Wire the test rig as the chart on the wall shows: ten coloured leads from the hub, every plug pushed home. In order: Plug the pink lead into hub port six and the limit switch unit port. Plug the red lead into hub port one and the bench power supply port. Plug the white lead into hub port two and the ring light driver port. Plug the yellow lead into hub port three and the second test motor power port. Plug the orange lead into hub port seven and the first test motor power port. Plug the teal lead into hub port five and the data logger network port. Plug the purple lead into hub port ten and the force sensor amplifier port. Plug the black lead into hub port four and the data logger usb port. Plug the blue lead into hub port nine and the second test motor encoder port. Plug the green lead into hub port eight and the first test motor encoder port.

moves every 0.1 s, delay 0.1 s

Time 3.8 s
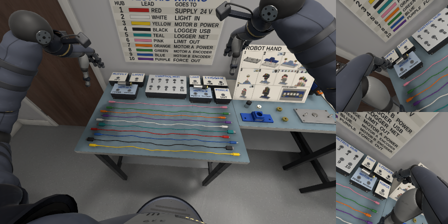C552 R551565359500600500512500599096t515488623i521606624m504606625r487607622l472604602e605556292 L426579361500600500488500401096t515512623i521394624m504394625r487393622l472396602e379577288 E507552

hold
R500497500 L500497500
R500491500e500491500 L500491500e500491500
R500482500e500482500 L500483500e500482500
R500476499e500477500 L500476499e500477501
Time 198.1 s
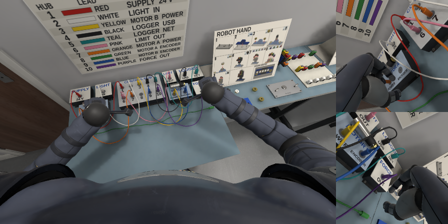C563 R546638345546588513479497598010t514529624i515565625m506544574r490540566l479539560e597606273 L417638315455589490526502404010t515471625i515435626m506456574r490460566l479461560e389609239 E500563

R509513492503500482500 L477512481497499515500
R509513493503500483500 L477513481497500514500
R509512493502499488500e501500499 L478512482496500513500
R509512494501500494500 L480512483497500512500
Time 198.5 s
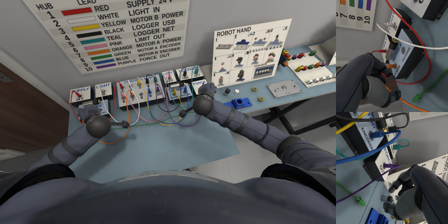C563 R551643341567572517478497597010t514529624i515565625m506544574r490540566l479539560e596607272 L405643306436575485526503404010t515471625i515435626m506456574r490460566l479461560e385605233 E500563

R508510495 L482510486498500507500
R506508496 L485508488
R504504497 L491505493
R501502499
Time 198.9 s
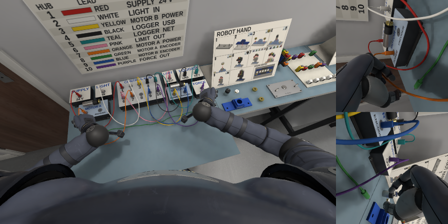C563 R554646340569571517478497598010t514529624i515565625m506544574r490540566l479539560e598607270 L399646301431571483526502403010t515471625i515435626m506456574r490460566l479461560e381601229 E500563

hold
hold
hold
hold
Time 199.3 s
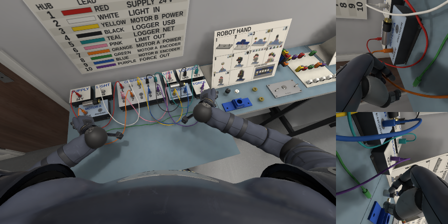C563 R554646340568571517478497598010t514529624i515565625m506544574r490540566l479539560e598607270 L398646301431571483526503403010t515471625i515435626m506456574r490460566l479461560e381601229 E500563

R500503500501499498500 L510490503
R500506500501499497500 L518480505
R500509499501499496500 L511471503e502504512
R499511499501499495500 L496468499500500501500e490491507
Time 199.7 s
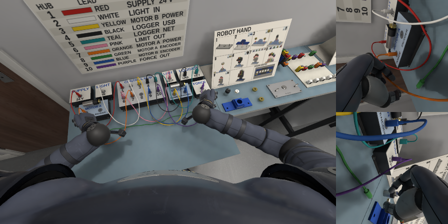C563 R554648340571568519477497597010t514529624i515565625m506544574r490540566l479539560e597608270 L403639302432571483526503403010t515471625i515435626m506456574r490460566l479461560e382603232 E500563

R498512499501499494500 L475481493500499503500e479476495
R498511499501500494500 L462500488498499505500
R499511499502500495500 L466521490498499507500
R500512499502499495500 L479536494498500507500
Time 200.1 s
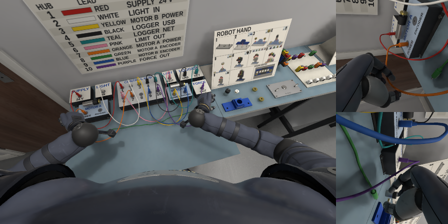C563 R554653340576561520477497597010t514529624i515565625m506544574r490540566l479539560e594610270 L391637299427566482527503404010t515471625i515435626m506456574r490460566l479461560e375593229 E500563

R500512500501499496500 L493545498498500507500
R500511500500499497500 L501546500498500507500
R500510500 L508540502499500505500
R500508499 L512531503500500503500
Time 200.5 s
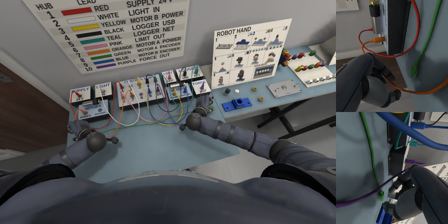C563 R554658339579557522475497597010t514529624i515565625m506544574r490540566l479539560e592611270 L390657298421558479527503404010t515471625i515435626m506456574r490460566l479461560e382602228 E500563

R500506499 L517518504e516517507
R500505500 L520507505
R500504501 L518501506
R500504500 L514500504
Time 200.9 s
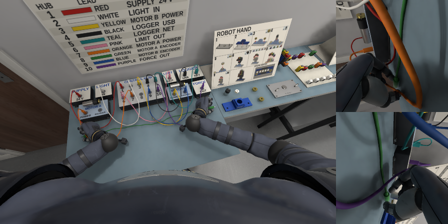C563 R554660339579558522475497597010t514529624i515565625m506544574r490540566l479539560e591612269 L397660300421557480527503404010t515471625i515435626m506456574r490460566l479461560e389608231 E500563

R500503500 L507502501
R500503500 L501503500
R500502500 L499502500
Rt501500500 Lt502500500
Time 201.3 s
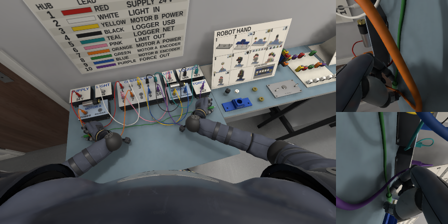C563 R554661340579557522475497597010t514529624i515565625m506544574r490540566l479539560e591612269 L399661301421557480527503404010t513471624i515436626m506456574r490460566l479461560e390610231 E500563

Rt502500500
hold
Rt502504500i500496500 Lt502495500i500505500
Ri500495500 Lt502494500
Li501506500
Rt502505500i501494500 Lt502494500i501507500
Rt501504500i501493500 Lt501494500i501507500
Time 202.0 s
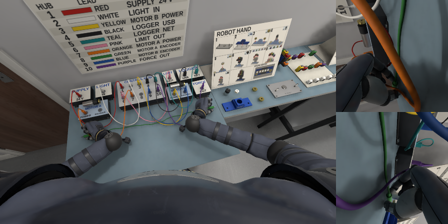C563 R554661340579557522475497597006t514532624i515562626m506544574r490540566l479539560e591612269 L399661301420557480527503404004t514467625i515439626m506456574r490460566l479461560e390610232 E500563

Rt501504500 Lt501496500i501507499
Rt501501500i501494499 L499502499t502493498i502510497
Rt501506498i501491497m500500499 Lt502488496i502515495m500500497r500500498l501499498
Rt502510497i503486496m500500497r500500497l500500498 Lt502484495i503518494r500500497
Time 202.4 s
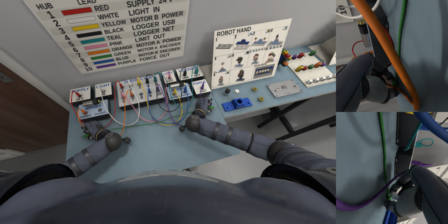C563 R554661340579557522475497597003t514534625i515559627m506544574r490540566l479539560e591612269 L398661301420557480527504404001t514465625i516441627m506456574r490460566l479461560e390610231 E500563

Rt502513496i503484494l501500497 Lt502485495i503517494r500500498
Rm500500497r500500497 L500502499t502490497i502512496
Rm500500497r500500497l501501497 Lt501500499i500501498m500500502r500500502l500500501
Rm500500497r500500497 Lt501506500i499495499l500500502
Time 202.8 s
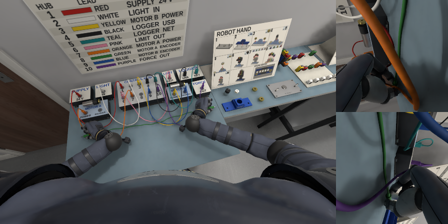C563 R554661340579557522475497597001t514535624i516557626m506544571r490540563l479539557e591612269 L398661301420557480527504404001t514464625i516442627m506456572r490460563l479460558e390610231 E500563

Rm500500497r500500497l500500498 Lt501507500i499494499r500500502
Rm500500497r500500497l500500498 Lt502507500i500494499m500501501
Li499494500
Rm500500497r500501498l500501498 Lt503504500
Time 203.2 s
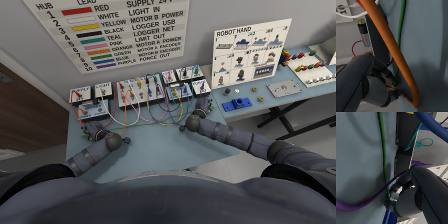C563 R554661340579557522475497597001t514535624i516557626m506544567r490540559l479540554e591612269 L398661301420557480527503404009t513470624i515436625m506456574r490460566l479460560e390610231 E500563

L501500500
L508492502i500498500
Rm500501498r499501499l500501499 L516484504t502497500i500502500
L524479507t500491498i501507498m500500498r500500498l500500498e518512503
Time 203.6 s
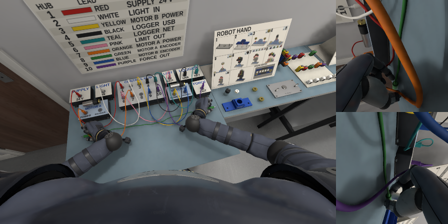C563 R554661340579557522475497597001t514535624i516557626m506544565r490541558l479540552e591612269 L401659301421557480527503404013t516473624i515433625m506457574r490460566l479460560e392611232 E500563

L528478509t501487497i502512497m500500497r500500497e529519499
Rm500500499r500501499l500501499 L527479508t500501500i500501500m500500501r500500501l500501500e534520496
L524480506t500500501i500500501m500500501r500500501l500501500e534518495
L520482505t499507502i499494502m500500502r500500502l500500501e531514495
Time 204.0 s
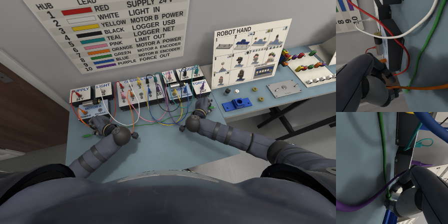C563 R554661340579557522475497597002t514535624i516557626m506545563r490542556l478542551e591612269 L412650305421558480527503404002t516466623i516440624m506457573r490460565l479461559e405619231 E500563

L515486504l500500501e526511497
L508492503e515506498
hold
L500500500t500501500
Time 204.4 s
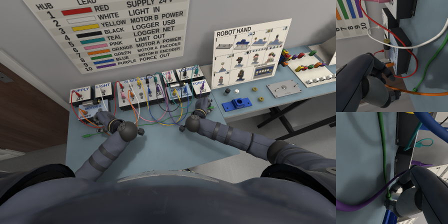C563 R554661340579557522475497597001t514535624i516557626m506545563r490542556l478542551e591612269 L417645306421557480527503404009t515470624i515436625m506457574r490460566l478461560e412622230 E500563

hold
L500498500
L500489502e506502499
L500477504e513505498
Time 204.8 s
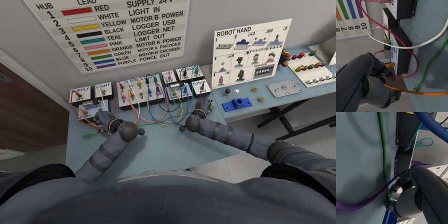C563 R554661340579557522475497597001t514535624i516557626m506545563r490542556l478542551e591612269 L417643306421557480527503404009t515471624i515436625m506457574r490460566l478461560e413622230 E500563

L498468504e519506497
L492465502e520505494
L476474495e515501480
L460487488e500495470
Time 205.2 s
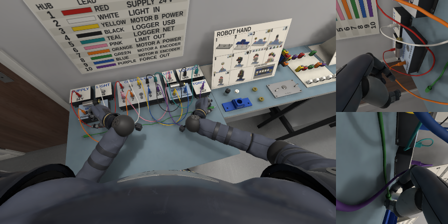C563 R554661340579557522475497597001t514535624i516557626m506545563r490542556l478542551e591612269 L414631307421558480527503404009t515471624i515436625m506457574r490460566l478461560e420624226 E500563

L454497485e482488469
L457503486
L466510488
L474515491
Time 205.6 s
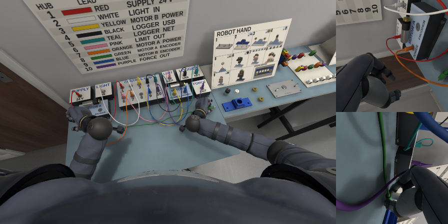C563 R554661340579557522475497597001t514535624i516557626m506545563r490542556l478542551e591612269 L396630301421558480527503404009t515471624i515436625m506457574r490460566l478461560e412618214 E500563

L482517494
L488516496
L494510497
L499504499
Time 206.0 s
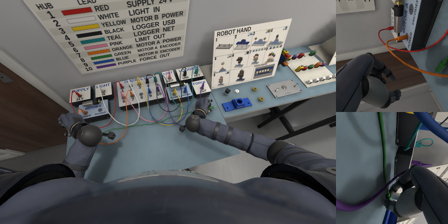C563 R554661340579557522475497597001t514535624i516557626m506545563r490542556l478542551e591612269 L389637298421557480527503404009t515471624i515436625m506457574r490460566l478461560e409615209 E500563

hold
hold
hold
hold
L500514500500501500500
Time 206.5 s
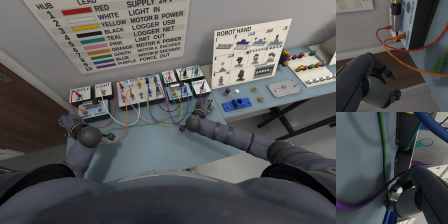C563 R554661340579557522475497597001t514535624i516557626m506545563r490542556l478542551e591612269 L389637298421557480527503404009t515471624i515436625m506457574r490460566l478461560e409615209 E500563

L499528500
L499538499500502500500e500498496
L500541500500503500500e500498497
L505538501e504502500
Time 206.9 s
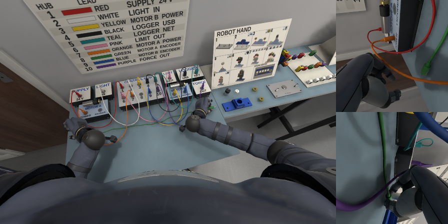C563 R554661340579557522475497597001t514535624i516557626m506545563r490542556l478542551e591612269 L389650298420557481525503403009t515471624i515436625m506457574r490460566l478461560e410614207 E500563

L512529502500502500500
L517516504
L520506505
L518502505
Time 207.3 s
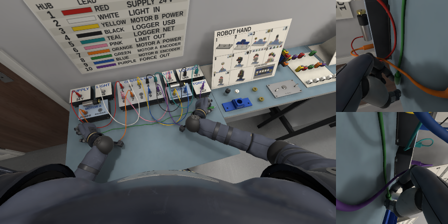C563 R554661340579557522475497597001t514535624i516557626m506545563r490542556l478542551e591612269 L394660299420557483523503403009t515471624i515436625m506457574r490460566l478461560e415617209 E500563

L514501504
L508502502
L501503500
hold
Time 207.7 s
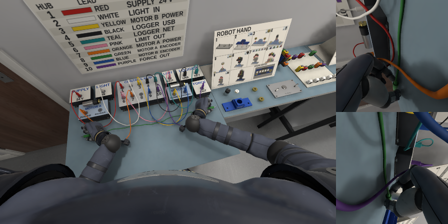C563 R554661340579557522475497597001t514535624i516557626m506545563r490542556l478542551e591612269 L399661301420557483523503403009t514471624i515436625m506457574r490460566l478461560e417619210 E500563

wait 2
Lt502497500i500502500
Lt501496500i500504500
hold
Lt501496500i500505500
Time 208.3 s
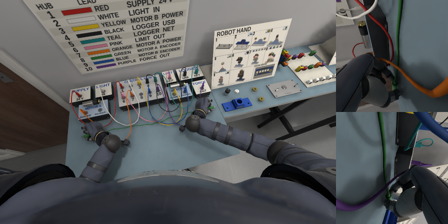C563 R554661340579557522475497597001t514535624i516557626m506545563r490542556l478542551e591612269 L398661301420557483523503403005t514468624i515438626m506457574r490460566l478461560e417619210 E500563

Lt501496500i500505500
Lt501496500i501506500
Lt501496500i501507499
Lt501496499i501507498
